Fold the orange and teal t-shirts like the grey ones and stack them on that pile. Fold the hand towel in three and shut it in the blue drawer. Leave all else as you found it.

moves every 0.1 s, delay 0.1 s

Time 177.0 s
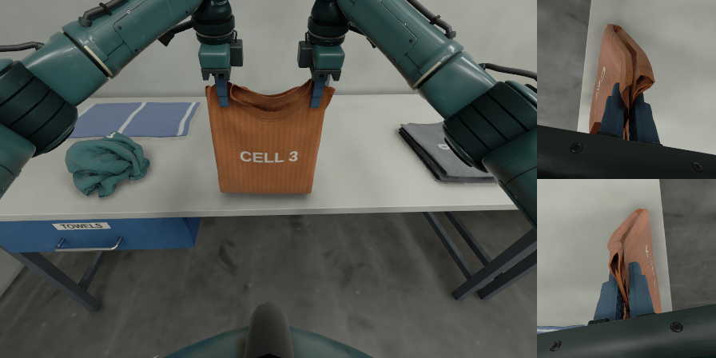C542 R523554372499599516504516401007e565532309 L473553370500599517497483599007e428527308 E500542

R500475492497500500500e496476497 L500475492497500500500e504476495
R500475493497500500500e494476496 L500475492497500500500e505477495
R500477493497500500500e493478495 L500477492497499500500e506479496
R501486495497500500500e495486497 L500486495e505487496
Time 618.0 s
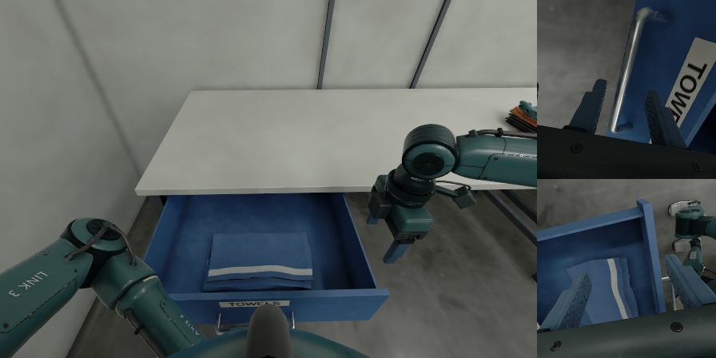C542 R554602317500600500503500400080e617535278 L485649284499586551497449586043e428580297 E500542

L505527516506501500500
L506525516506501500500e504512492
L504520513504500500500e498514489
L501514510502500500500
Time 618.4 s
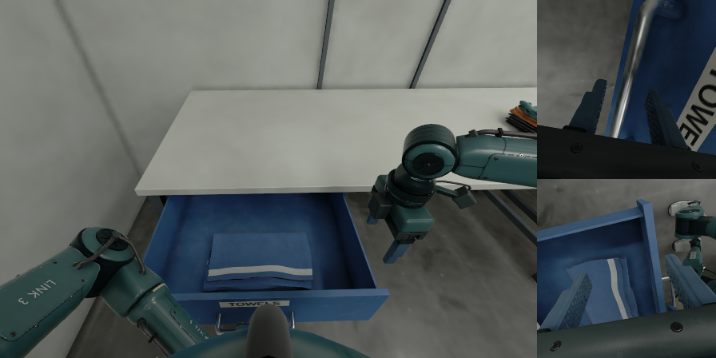C542 R554602317500600500503500400080e617535278 L487660290498581558498442581043e430584294 E500542

L499507506
L500502502501500500500
hold
L500500499500500500485
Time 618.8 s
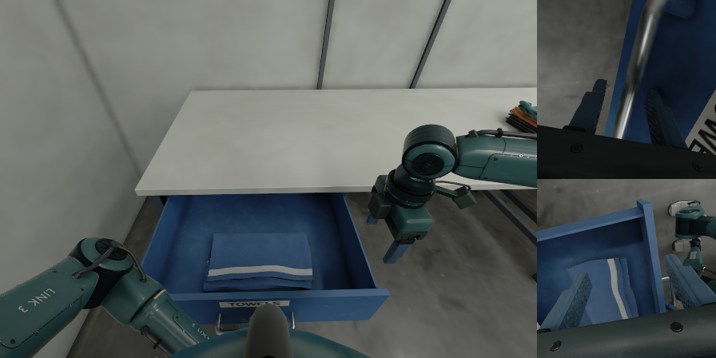C542 R554602317500600500503500400080e617535278 L487664293498580560498440580043e429587292 E500542

L500500500
hold
hold
L500499500500500500486
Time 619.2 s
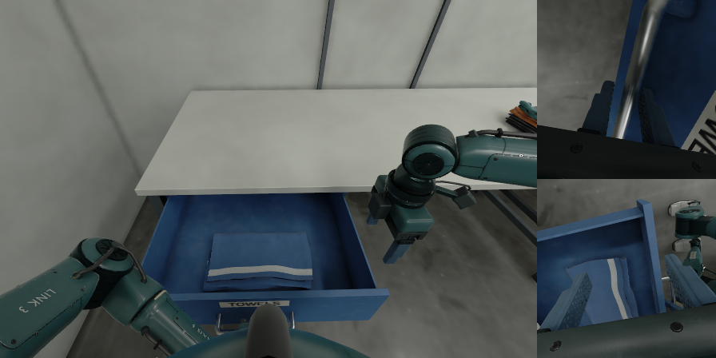C542 R554602317500600500503500400080e617535278 L487664293498580560498440580028e429587292 E500542

hold
L500500500
hold
L500501499500500500493
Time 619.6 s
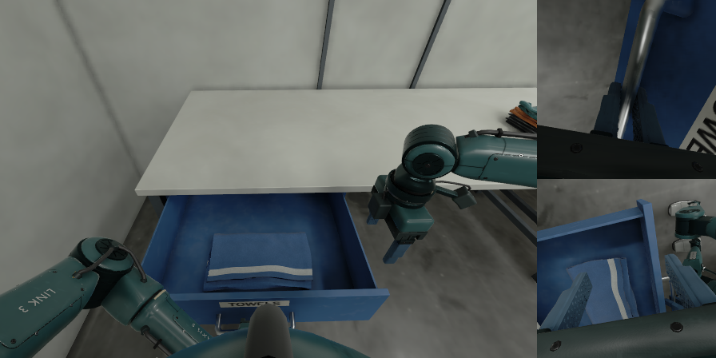C542 R554602317500600500503500400080e617535278 L487664293498580560498440580014e429587292 E500542

L500501499500500500493
L500501499500500500493
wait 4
L500500507503501500500
L500500515506501500500e497503497
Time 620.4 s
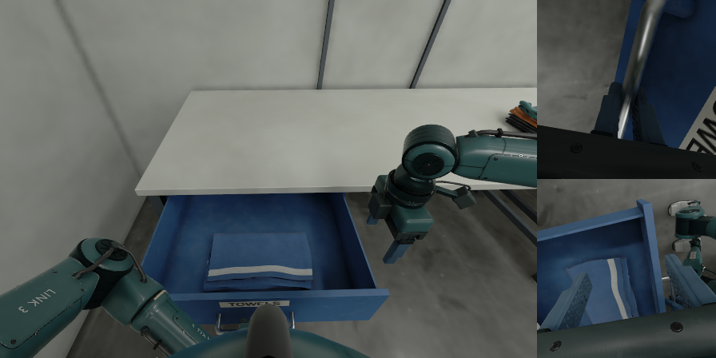C542 R554602317500600500503500400080e617535278 L487663293498580560497440580014e429587292 E500542

L500499524509500500500e494505494
L500499527510501500500e497503497
L500499529510501500500
L500499531509501501500
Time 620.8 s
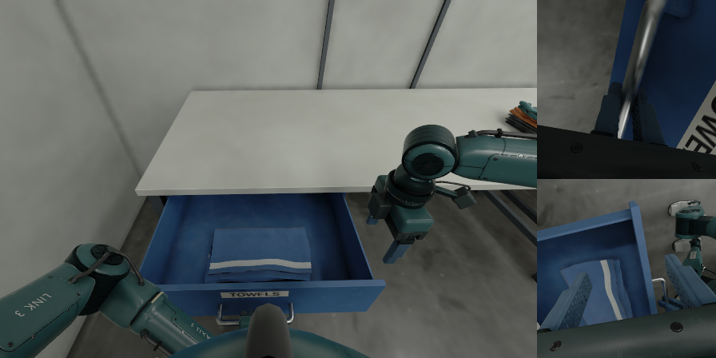C542 R554602317500600500503500400080e617535278 L487664300498574567497433574014e428588291 E500542

L500499533508500501500
L500499533508500500500
L500499531508501500500
L500499531509501500500e505495504
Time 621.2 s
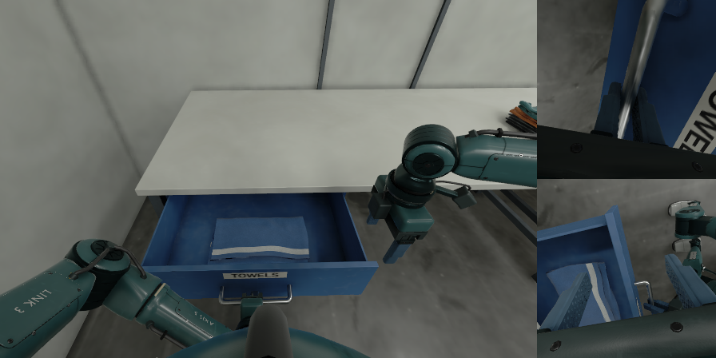C542 R554602317500600500503500400080e617535278 L486663313497566575498425566014e428587292 E500542

L500498531509501500500e506496504
L501498532508501500500e502501500
L500499532508500501500e499505496
L500498532508500501500
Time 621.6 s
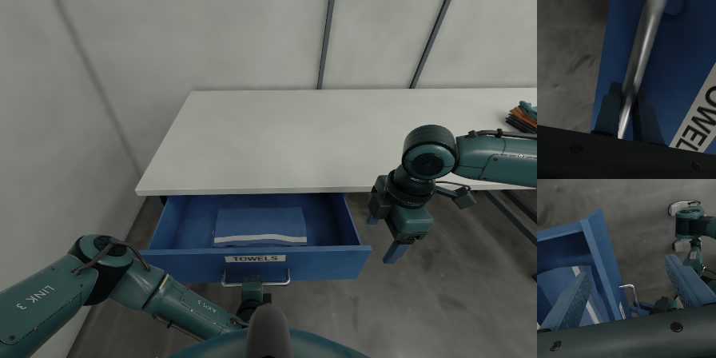C542 R554602317500600500503500400080e617535278 L486663325498558581498419558014e429586293 E500542

L500498531507500500500
L500498532507501500500
L500498531507501500500
L500498531507501501500
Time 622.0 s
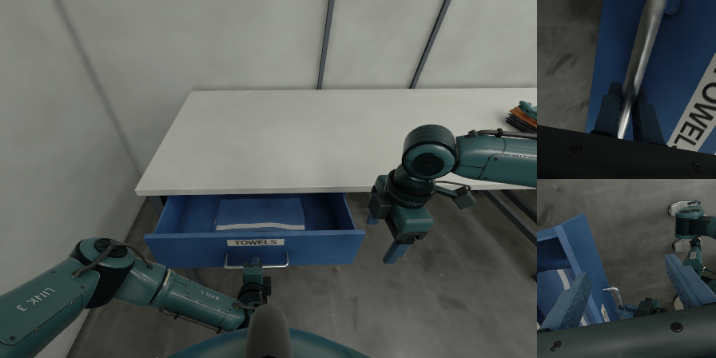C542 R554602317500600500503500400080e617535278 L485663338497550587498413550014e430587292 E500542

L500499531506500501500
L500499531506500500500
L500499529506501500500e512499502
L500499527505501500500
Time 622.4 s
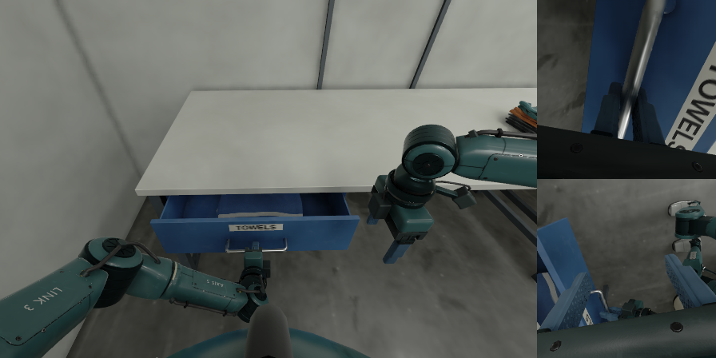C542 R554602317500600500503500400080e617535278 L485663351497542591498409542014e434587293 E500542

L500499527505500501500
L500499527505500501500
L501499526504500500500
L501499525504501500500
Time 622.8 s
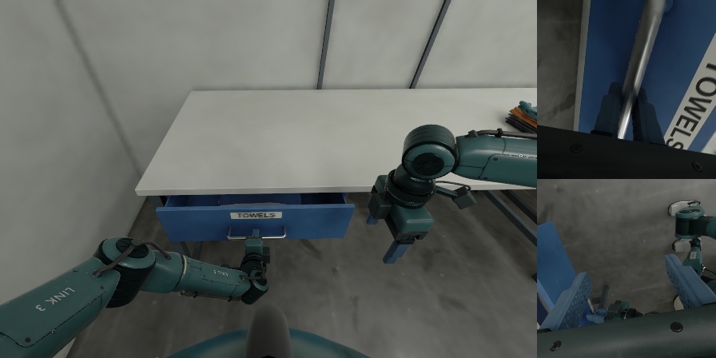C542 R554602317500600500503500400080e617535278 L484662362497536593499407536014e439587293 E500542

L501499521504501500500
L501500515
L501500512502500500500
L501500512
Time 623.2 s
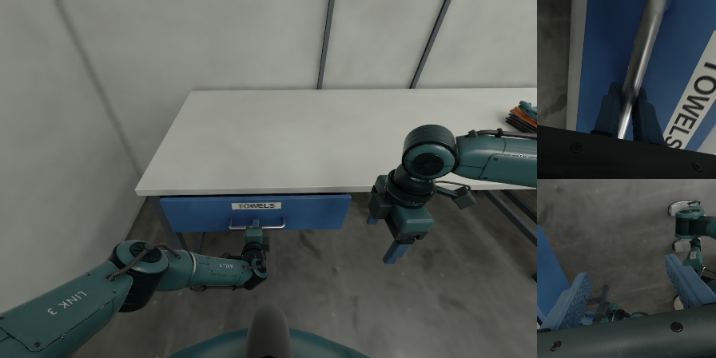C542 R554602317500600500503500400080e617535278 L484662371497533595499405533014e444588292 E500542

L501500509
L501500505
L501500503
L501500504
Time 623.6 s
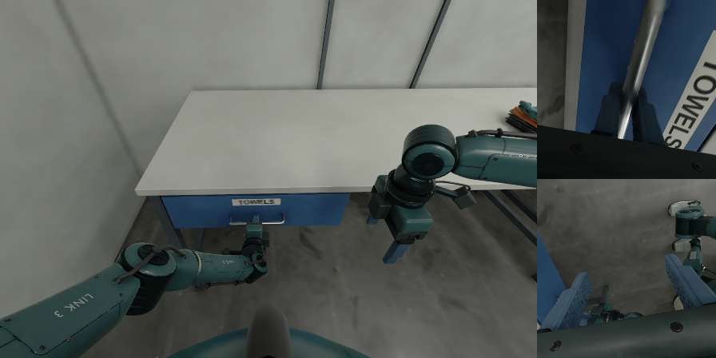C542 R554602317500600500503500400080e617535278 L483662375497532595499405532014e447589291 E500542

L501500505
L502500504
hold
hold
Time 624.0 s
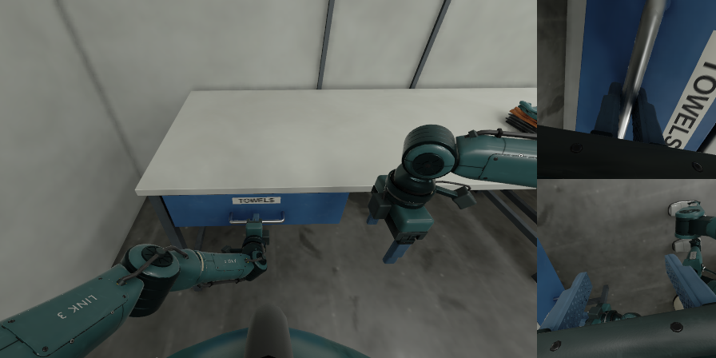C542 R554602317500600500503500400080e617535278 L483662377497532595499405532014e449589291 E500542

L501500502
hold
L500500504
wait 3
L500500504501500501510
L500500503501500501516
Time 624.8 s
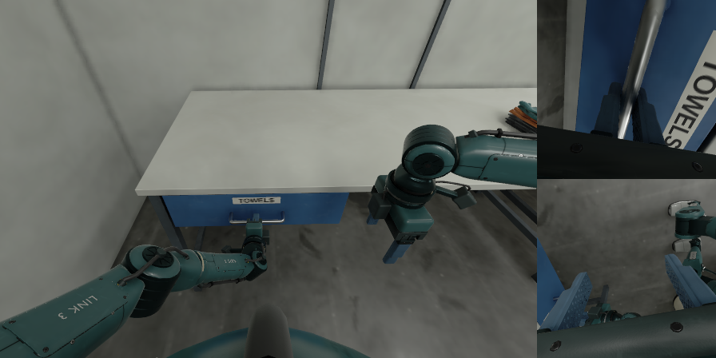C542 R554602317500600500503500400080e617535279 L483662377497531595499405531014e449589291 E500542

L500501502500500500500
L499501497499500500519
L498500497500500500500
L499500496500500500508
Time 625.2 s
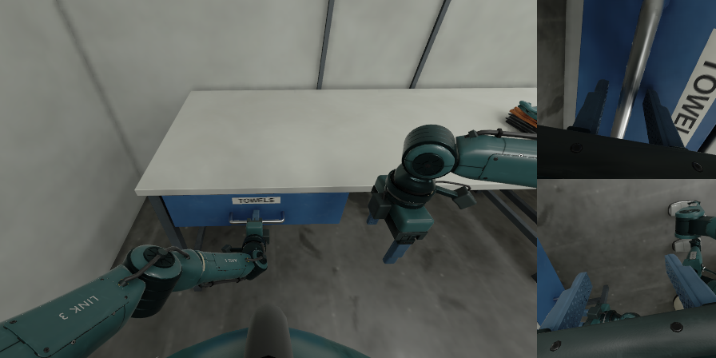C542 R554602317500600500503500400080e617535278 L483662378497531595499405531043e450589290 E500542

L502497484e487494507
L503491472500500500504
L502489466
L501489465500500499503
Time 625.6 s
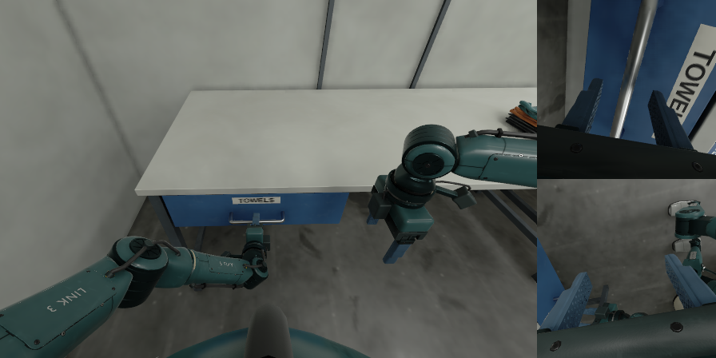C542 R554602317500600500503500400080e617535278 L484660369497531595499405531051e444587293 E500542

L493486467496500500500
L482483469492500500503e461480510
L476480470490500500500e459475510
L476481469489499500503
